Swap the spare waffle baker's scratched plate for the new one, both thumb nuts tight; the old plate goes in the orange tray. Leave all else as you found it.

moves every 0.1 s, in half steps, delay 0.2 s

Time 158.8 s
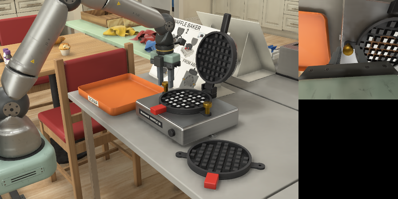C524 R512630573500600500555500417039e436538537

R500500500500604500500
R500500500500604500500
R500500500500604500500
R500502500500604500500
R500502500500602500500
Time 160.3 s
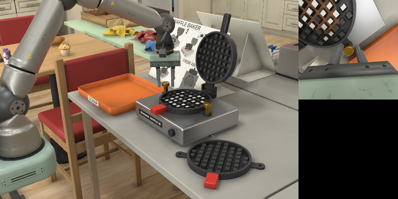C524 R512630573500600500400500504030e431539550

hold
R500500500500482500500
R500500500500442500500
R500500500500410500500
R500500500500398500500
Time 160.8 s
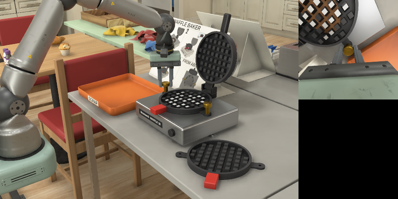C524 R512630573500600500401500484028e431539548

R500500500500396500500
R500500500500396500500
R500500500500396500500
R500500500500396500500
R500498500500398500500
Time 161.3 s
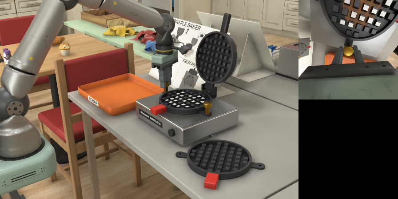C524 R512630573500600500468500405028e433538542

R500498500500396500500
R500498500500396500500
R500498500500396500500
R500498500500396500500
R500498500500396500500
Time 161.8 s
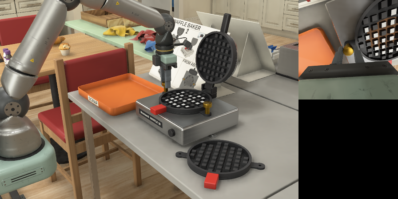C524 R512630573500600500554500416028e436537537

R500498500500396500500
R500498500500396500500
R500498500500396500500
R500498500500396500500
R500496500500396500500
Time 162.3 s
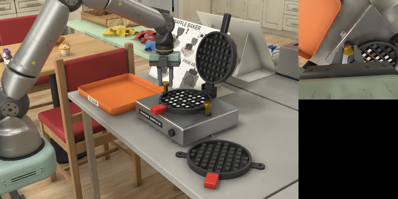C524 R512630573500600500600500499028e439538531

R500496500500398500500
R500496500500398500500
R500496500500396500500
R502496499500412500500
R502496499500454500500
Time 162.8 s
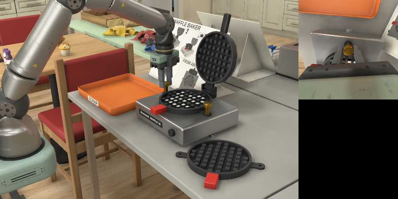C524 R512630573500600500556500583028e442539525

R502496499500486500500
hold
hold
R500500500500500500500
hold
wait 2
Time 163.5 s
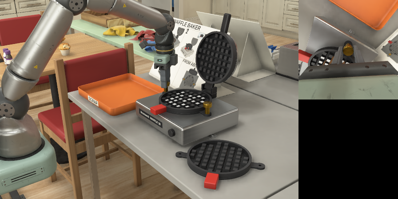C524 R512630573500600500536500593028e442539524

R500500500500502500511
hold
R500500500500500500500
hold
R500500500500510500500
R500498500500550500500
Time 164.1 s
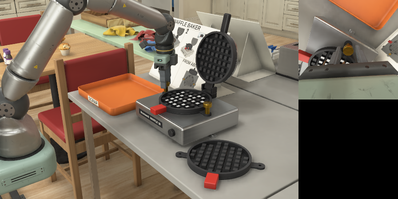C524 R512630573500600500538500593039e442539524

R500498500500588500500
R500498500500602500500
R500500500500604500500
R500500500500604500500
R500500500500604500500
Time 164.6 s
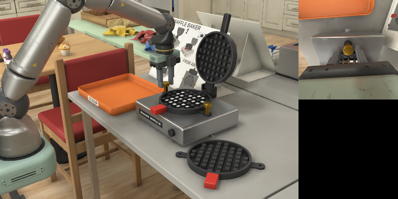C524 R512629573500600500590500543039e440538529

R500500500500602500500
R500500500501602502500
R500500500501604502500
R500500500498604501500
R500500500498604501500
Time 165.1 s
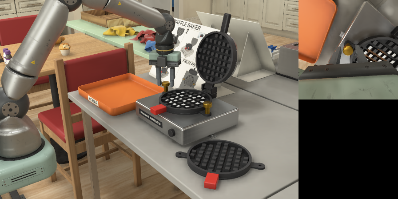C524 R512629573500600500580500440039e437538534

R500502500500604500500
R499502498500604500500
R500500500500604500500
R500500500500604500500
R500500500500604500500
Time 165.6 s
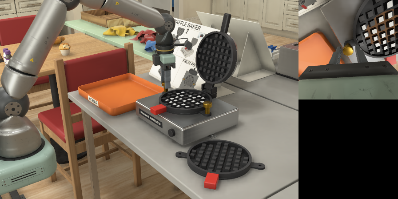C524 R512630572500600500503500400039e435538540

R500502500500604500500
R500502500500602500500
R500500500500602500500
R500500500500604500500
R500500500500604500500
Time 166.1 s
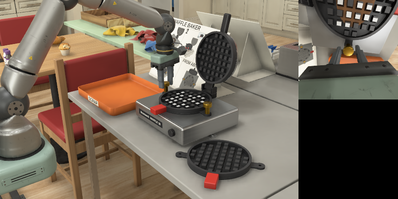C524 R512630572500600500418500443039e432538546

R500500500498594501461
R500500500498554501500
R501502502499518498500
hold
R501500502500488500500
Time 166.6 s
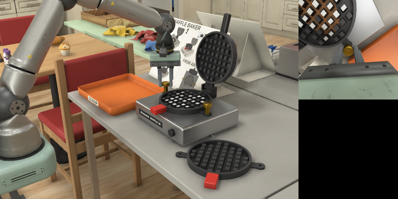C524 R512630572500600500400500504028e430539550

R500500500500450500500
R500500500500412500500
R501500502500396500500
R500500500500396500500
R500500500501396502500
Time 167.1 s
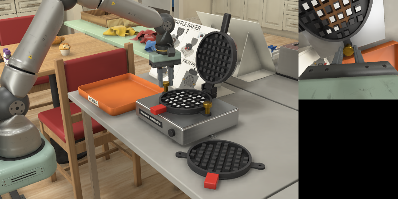C524 R512630572500600499418500443028e432538546

R500498500501396502500
R500498500501396502500
R500498500500396500500
R498498501500396500500
R500498500500396500500
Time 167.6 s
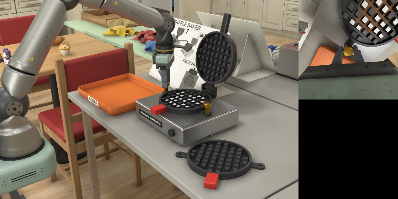C524 R512630573500600500493500400028e434538540

R499498498500396500500
R499496498501396502500
R499496498500398500500
R499496498500398500500
R499496498500396500500
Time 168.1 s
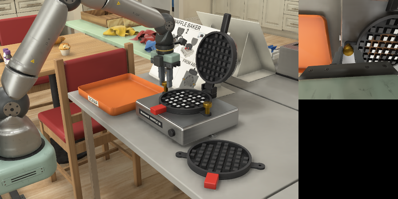C524 R512630573500600500585500448028e437537535

R499496498500396500500
R499496498500396500500
R501494498500396500500
R501494498500396500500
R499498498500398500500
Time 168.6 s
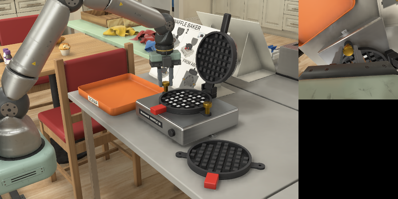C524 R512629573500600500590500543028e439538529

R499500498498398501500
R502500499500406500500
R502498499500444500500
hold
R500500500499498498500
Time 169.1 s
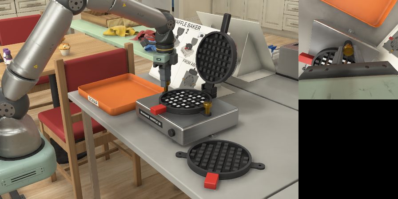C524 R512629573499600500537500593028e442539524

hold
hold
R502496499
R502492499
R500484500
R500478500500502500500
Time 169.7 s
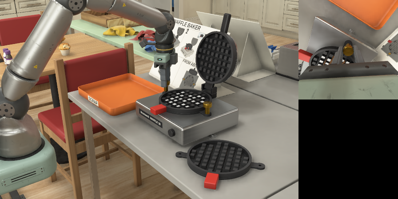C524 R512628573500600500537500593028e442539524

R497476497500508500500
R494478495500518500500
R487486491500532500500
R482494489500546500500
R479498485500556500500
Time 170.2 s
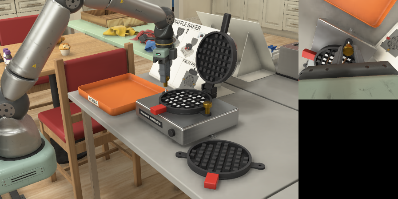C524 R510623571500600500550500587028e439536524

R478504481500562500500
R477506479500564500500
R476504482498564501500
R477504484498564501500
R476504482500564500500
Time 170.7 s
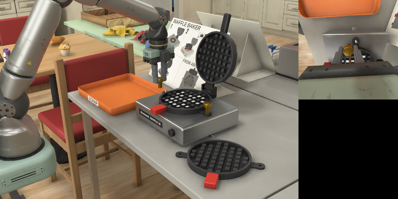C524 R504624567500600500589500545028e431532524

R475504480500562500500
R478506481500562500500
R480510483501556502500
R483512486500546500500
R489518491500532500500
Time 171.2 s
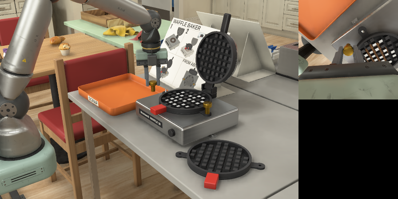C524 R499625562500600500600500493028e425529525

R493524496500520500500
R497524497
R498518499500502500500
R500510500
R500506500
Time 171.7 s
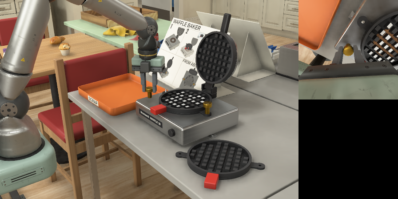C524 R496631560500600500596500471028e425529525

hold
hold
R500500500500500500518
hold
hold
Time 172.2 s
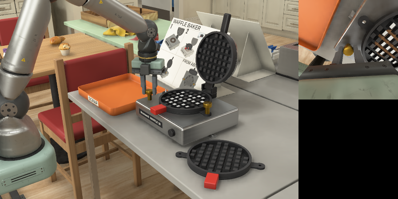C524 R496632560500600500596500471028e425529525

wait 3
R500492500
R500484500
R502472499500502500500
R505464496500508500500
R514462490500520500500
